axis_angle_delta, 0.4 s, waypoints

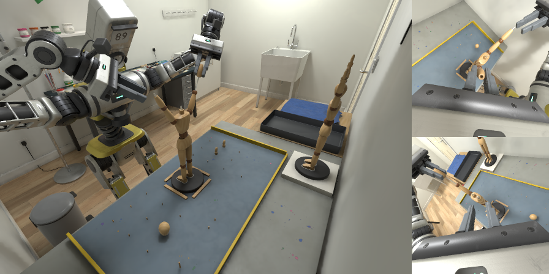R 419 -134 443, 34 71 -61, 70 -63 -34, 25. L 441 106 448, 16 -69 -71, -86 -45 23, 16. Base. Camera 867 -454 643, -49 68 -55, 82 58 -2

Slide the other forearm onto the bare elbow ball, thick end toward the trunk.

right position: 0.0 0.0 0.0
left position: -0.1 -0.9 -1.6; rotation: 0.08 -0.88 -0.47 0.1; gripper: 1.4
base: 0.0 0.0 0.0
